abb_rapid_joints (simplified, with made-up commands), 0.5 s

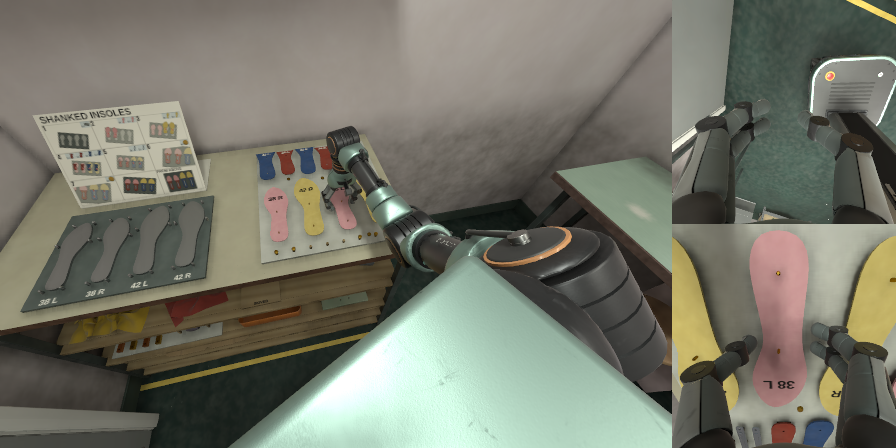R joints 34 21 68 18 -103 -78, 573 -403 882, 0 0 -100, 34 94 0, 59, tips 0 -39 145, 12 37 147, -12 37 147. L joints -38 9 128 0 -92 89, 207 290 774, -3 13 -99, -11 -99 -12, 30, tips 0 24 145, 12 -23 147, -12 -23 147. Torso joints 758. Base. Head -36 52. Camera 113 -45 1512, 50 -36 -79, -59 -81 0
T_ROB_R: MoveAbsJ [33.8,20.7,68.0,17.6,-102.9,-78.1], v10, fine, tool0;
T_ROB_R: g_MoveTo 59.3;
T_ROB_R: Set_thumb [0.0,-39.1,145.3];
T_ROB_R: Set_index [11.5,37.3,146.9];
T_ROB_R: Set_middle [-11.5,37.3,146.9];
T_ROB_L: MoveAbsJ [-38.2,9.0,127.9,0.0,-91.6,89.3], v10, fine, tool0;
T_ROB_L: g_MoveTo 29.9;
T_ROB_L: Set_thumb [0.0,24.2,145.4];
T_ROB_L: Set_index [11.5,-22.9,146.7];
T_ROB_L: Set_middle [-11.5,-22.9,146.7];
Set_torso [757.7];
Set_base [0.0,0.0,0.0];
Set_head [-36.1,52.0];

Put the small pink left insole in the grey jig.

T_ROB_R: MoveAbsJ [33.2,20.3,66.1,17.2,-100.3,-78.5], v40, fine, tool0;
T_ROB_R: g_MoveTo 59.7;
T_ROB_R: Set_thumb [0.0,-39.2,145.7];
T_ROB_R: Set_index [11.5,37.7,147.0];
T_ROB_R: Set_middle [-11.5,37.7,147.0];
T_ROB_L: Set_thumb [0.0,23.7,144.9];
T_ROB_L: Set_index [11.5,-23.3,146.2];
T_ROB_L: Set_middle [-11.5,-23.3,146.2];
Set_base [0.3,0.0,0.0];
